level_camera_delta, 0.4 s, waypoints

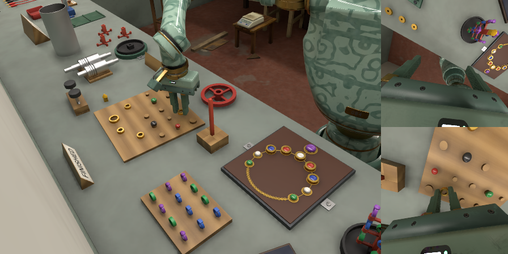R -75 552 704, 0 100 0, -92 0 38, 20. L 437 363 289, 0 100 0, -82 0 57, 110. Base. Camera 1450, -6 66 75, 100 8 0

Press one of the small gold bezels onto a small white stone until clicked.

R543438483500501501481 L500500500 B500500500
